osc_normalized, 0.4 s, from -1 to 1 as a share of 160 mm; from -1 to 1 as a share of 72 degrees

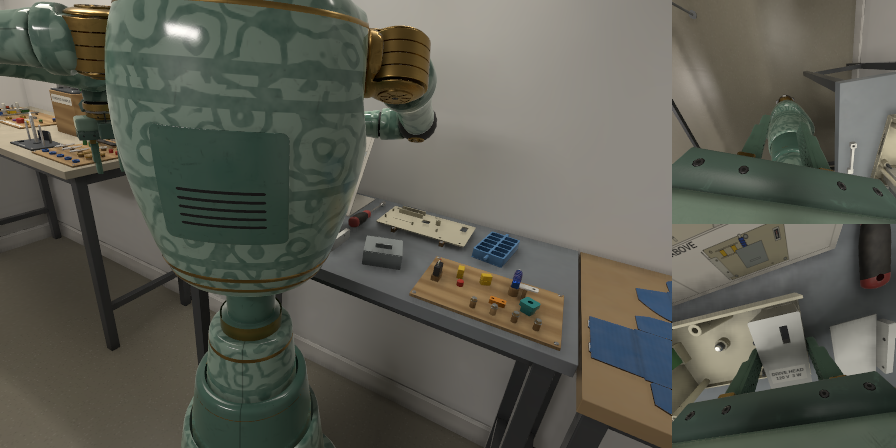R 392 -70 934, 0 1 -100, -55 -83 -1, 60. L 254 387 1023, 0 0 -100, 61 -79 0, 38. Base. Camera -655 -142 1332, 91 -3 -42, 1 -100 7

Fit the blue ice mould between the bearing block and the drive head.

[0.003, 0.000, 0.041, 0.000, 0.000, 0.000, -0.29, 0.000, 0.000, 0.000, 0.000, 0.000, 0.000, 0.31, 0.000, 0.000, 0.000]
